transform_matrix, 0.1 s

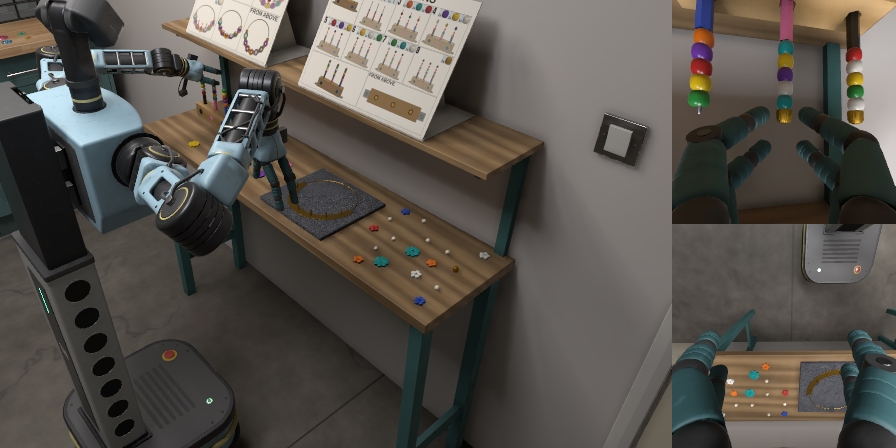R 251 -350 1071, 0 0 -100, 0 100 0, 112, tips 19 -66 131, 19 66 131, -19 66 131, -19 -66 131. L 637 483 973, 87 15 -47, -17 99 0, 25, tips 19 21 131, 19 -21 131, -19 -21 131, -19 21 131. Base. Camera -330 -1190 1706, 55 60 -58, 74 -67 1
right matrix: -1.000 0.002 -0.003 0.251 0.002 1.000 0.003 -0.350 0.003 0.003 -1.000 1.071; gripper: 0.112; thumb: 0.019 -0.066 0.131; index: 0.019 0.066 0.131; middle: -0.019 0.066 0.131; ring: -0.019 -0.066 0.131
left matrix: -0.465 -0.172 0.868 0.637 -0.084 0.985 0.150 0.483 -0.881 -0.003 -0.473 0.973; gripper: 0.025; thumb: 0.019 0.021 0.131; index: 0.019 -0.021 0.131; middle: -0.019 -0.021 0.131; ring: -0.019 0.021 0.131
base: 0.000 0.000 0.000

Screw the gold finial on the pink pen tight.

right matrix: -1.000 0.002 -0.003 0.251 0.002 1.000 0.004 -0.350 0.003 0.004 -1.000 1.072
left matrix: -0.460 -0.200 0.865 0.638 -0.094 0.980 0.177 0.484 -0.883 0.000 -0.470 0.974; gripper: 0.026; middle: -0.019 -0.020 0.131
